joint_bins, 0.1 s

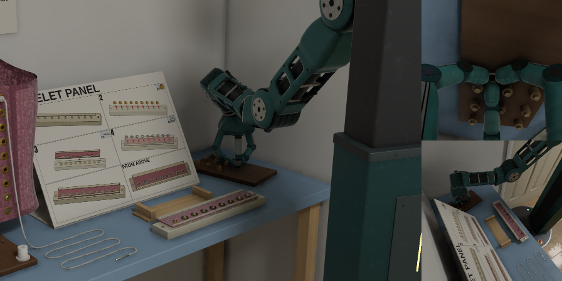R joints -8 36 61 -40 -91 -100, 587 0 762, 0 0 -100, -26 97 0, 10, tips 0 -13 138, 12 7 138, -12 7 138. Torso joints 617. Base. Camera -1028 729 1391, 88 -36 -30, -37 -93 3

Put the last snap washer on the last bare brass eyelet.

128 128 129 128 128 128 0 128 130 127 126 127 126 130 127 126 128 128 128 128
